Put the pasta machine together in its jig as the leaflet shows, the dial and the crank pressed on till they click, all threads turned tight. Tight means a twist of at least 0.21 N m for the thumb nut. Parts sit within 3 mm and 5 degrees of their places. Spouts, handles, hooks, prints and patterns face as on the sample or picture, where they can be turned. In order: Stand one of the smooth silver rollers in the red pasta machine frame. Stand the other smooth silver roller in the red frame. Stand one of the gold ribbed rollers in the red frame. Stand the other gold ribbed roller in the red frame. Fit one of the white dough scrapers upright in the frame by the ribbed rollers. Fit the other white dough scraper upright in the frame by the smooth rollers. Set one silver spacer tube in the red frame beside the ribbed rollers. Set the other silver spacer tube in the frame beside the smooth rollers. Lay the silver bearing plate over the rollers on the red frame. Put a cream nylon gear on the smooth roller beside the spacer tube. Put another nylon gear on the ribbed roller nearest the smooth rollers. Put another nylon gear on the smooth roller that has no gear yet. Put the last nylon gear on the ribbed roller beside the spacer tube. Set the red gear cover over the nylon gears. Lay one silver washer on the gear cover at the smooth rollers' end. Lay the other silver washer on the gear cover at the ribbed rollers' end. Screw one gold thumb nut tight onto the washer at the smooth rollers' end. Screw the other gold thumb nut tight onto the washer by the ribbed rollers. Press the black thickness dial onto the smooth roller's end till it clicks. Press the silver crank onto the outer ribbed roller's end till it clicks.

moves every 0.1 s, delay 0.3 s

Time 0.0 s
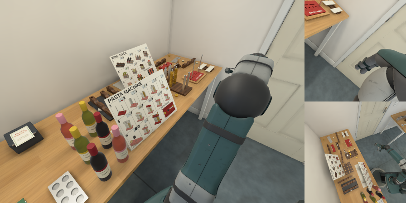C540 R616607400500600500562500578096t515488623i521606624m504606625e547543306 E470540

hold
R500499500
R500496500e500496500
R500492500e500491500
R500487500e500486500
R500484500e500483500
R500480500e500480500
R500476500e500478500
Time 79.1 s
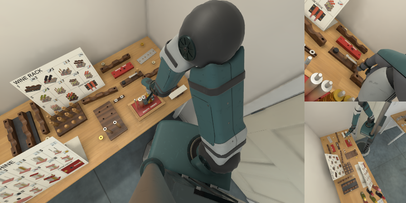C569 R495678338500600501448499586060t515497624i515599625m506544575e526540293 E518569

R539501537510498491500t500502500i500501500
R542500538510497490500t500507500i500498500m500500498
R543500537510497488500t500503500i500497500m500500499
R544500537510496487500i500497500
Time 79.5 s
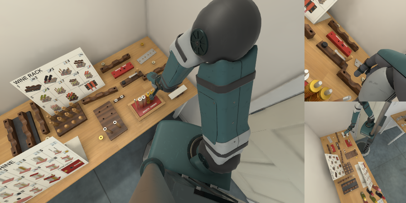C569 R506676349509599512446495584041t515508625i515585626m506544575e532541298 E518569

R544501536510496487500i500501500m500500501
R545501535510496486500t500506499i500494499m500500499
R545504534509496486500t500500499i500498500m500500501
R542514531508497486500t500505500i500494500m500500499
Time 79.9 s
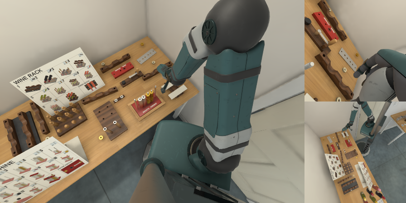C569 R524676365524594526441493580037t515512625i515584626m506544574e539544304 E518569

R538526528507497487500t500497500i500501500m500500501
R528540520505498490500
R518550512503498494500
R509554505502499497500
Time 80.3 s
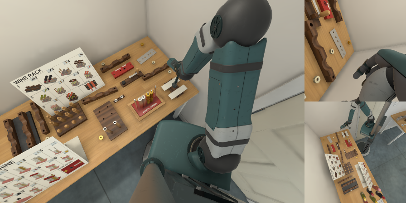C569 R541680378539584538435496576032t515515624i515580626m506544574e545553314 E518569

R503552502
R500542500
R499530499500500500500
R499515499
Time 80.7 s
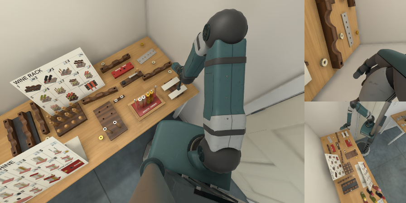C569 R548700383545579542434498575036t515512624i515582625m506544574e547572327 E518569

hold
hold
R500500499
hold
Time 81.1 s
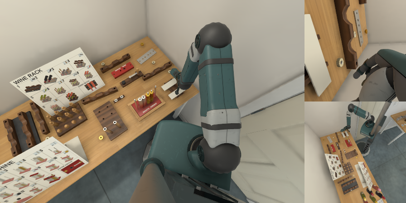C569 R548710383545579542434498575036t515512624i515582625m506544574e547579330 E518569

hold
R499511499
R498523498
R499530498
R499530499
R500524499
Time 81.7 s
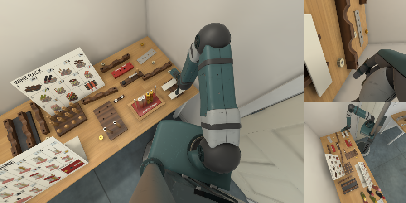C569 R548713383545579542433498575036t515512624i515582625m506544574e546584332 E518569

R499516499
R499507500
hold
R500500500
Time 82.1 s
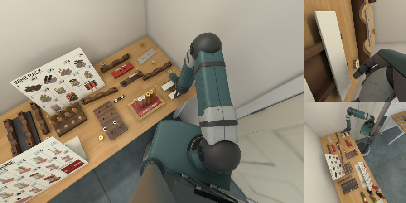C569 R548724382545579542433498575036t515512624i515582625m506544574e546593334 E518569

hold
Rt500506500i500495500
hold
Ri500495500
Rt500504500i500495500
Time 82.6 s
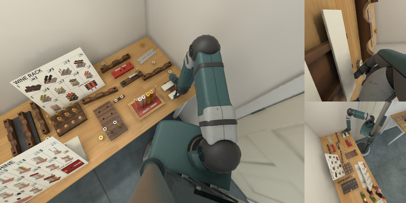C569 R548725383545579542433498575035t515513624i515581625m506544574e546594335 E518569

Rt500503500i500495500
Rt500503500i500495500
Rt500502500i500497500m500500499
Rt500504499i500496499m500500497
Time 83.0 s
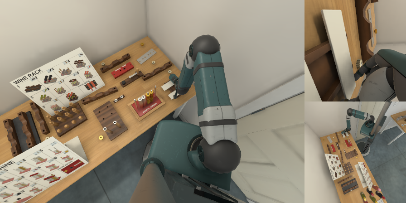C569 R548725382545579542433498575026t515518624i515575626m506544574e546594335 E518569

R500499500t500506499i500495499
R500496500499500501500m500500497
R500490500499501501500m500500497
R499480500497502502500m500500497
R498471500495503504500m500500497
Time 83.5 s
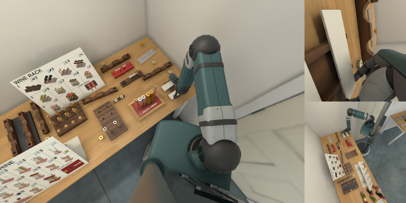C569 R548725382545579542433498575026t515518624i515574625m506544572e546593334 E518569

R497464499494504505500
R496462497493505505500
R494461496493505506500
R493461496493505506500
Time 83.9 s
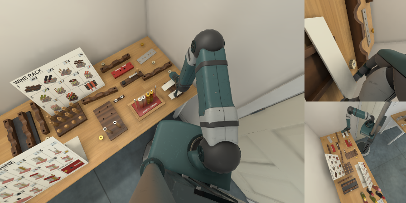C569 R547716382543583536436499577026t515518624i515574625m506544568e546581331 E518569

R491462495493506506500
R490463494493506507500
R488466491493507507500
R486469490493507508500
